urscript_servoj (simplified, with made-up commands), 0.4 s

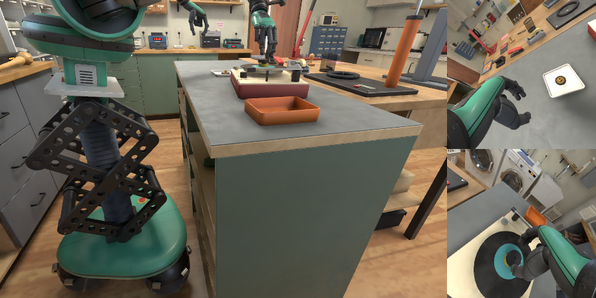R joints 118 12 -113 61 96 -114 146, 578 -148 991, 0 0 -100, -25 -97 0, 51, tips 15 14 124, 24 79 125, 6 80 125, -10 40 66, -21 39 60. L joints 86 76 -55 118 74 -83 40, 499 298 1049, 0 0 -100, -100 0 0, 35, tips 15 -22 124, 24 -72 125, 6 -72 125, -10 -40 66, -21 -39 60. Torso joints 213. Base. Camera 18 -861 1057, 42 78 -47, 88 -47 1
right: servoj([2.0656, 0.2025, -1.9757, 1.0695, 1.6680, -1.9944, 2.5412])
right: rq_move(120)
right: set_thumb([0.015, 0.014, 0.124])
right: set_index([0.024, 0.079, 0.125])
right: set_middle([0.006, 0.080, 0.125])
right: set_ring([-0.010, 0.040, 0.066])
right: set_little([-0.021, 0.039, 0.060])
left: servoj([1.5004, 1.3264, -0.9594, 2.0660, 1.2854, -1.4450, 0.6948])
left: rq_move(162)
left: set_thumb([0.015, -0.022, 0.124])
left: set_index([0.024, -0.072, 0.125])
left: set_middle([0.006, -0.072, 0.125])
left: set_ring([-0.010, -0.040, 0.066])
left: set_little([-0.021, -0.039, 0.060])
set_torso([0.213])
set_base([0.000, 0.000, 0.0000])

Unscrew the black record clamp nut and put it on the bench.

right: servoj([2.0259, 0.2027, -1.9775, 1.0853, 1.6535, -1.9657, 2.5725])
right: rq_move(119)
right: set_index([0.024, 0.080, 0.125])
right: set_middle([0.006, 0.079, 0.125])
right: set_ring([-0.010, 0.040, 0.067])
left: set_index([0.024, -0.071, 0.125])
left: set_ring([-0.010, -0.040, 0.067])
set_base([0.000, 0.000, -0.0002])
